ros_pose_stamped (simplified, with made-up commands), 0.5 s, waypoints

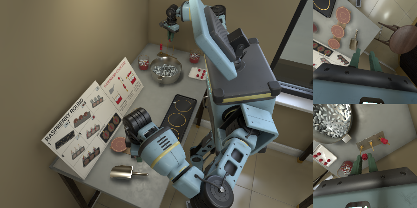R 265 -719 1038, 1 2 -100, 69 -72 -1, 18. L 415 332 1183, 0 0 -100, -1 100 0, 27. Base. Camera 353 790 1970, 0 -68 -74, -100 -2 1
right_pose: {position: {x: 0.2647, y: -0.7193, z: 1.0383}, orientation: {x: -0.928, y: -0.373, z: -0.008, w: 0.009}}
right_gripper: {position: 0.0180}
left_pose: {position: {x: 0.4150, y: 0.3320, z: 1.1828}, orientation: {x: -0.004, y: 1.000, z: -0.002, w: 0.001}}
left_gripper: {position: 0.0273}
base: {forward: 0.0000, left: 0.0000, turn_left: 0.000}

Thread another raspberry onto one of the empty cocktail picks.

right_pose: {position: {x: 0.2830, y: -0.7430, z: 1.0343}, orientation: {x: -0.926, y: -0.378, z: -0.007, w: 0.007}}
right_gripper: {position: 0.0159}
left_pose: {position: {x: 0.4153, y: 0.3319, z: 1.1819}, orientation: {x: 0.001, y: 1.000, z: -0.003, w: 0.002}}
base: {forward: -0.0002, left: 0.0006, turn_left: 0.000}
